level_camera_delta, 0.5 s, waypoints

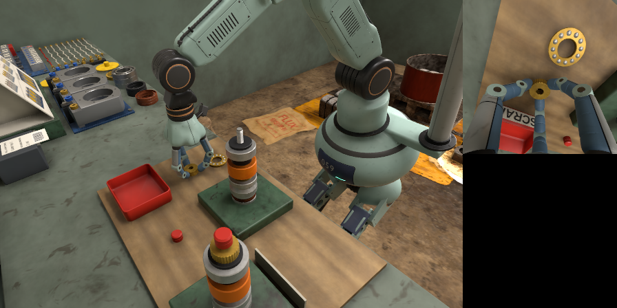R -136 472 588, -1 100 0, 57 0 -82, 29, tips 0 -22 147, 19 11 146, -20 11 146. Base. Camera 1365, -4 60 80, 100 7 0

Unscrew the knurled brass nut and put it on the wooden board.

R500505500500500500485t500511496i489491495m511492495 B500500500
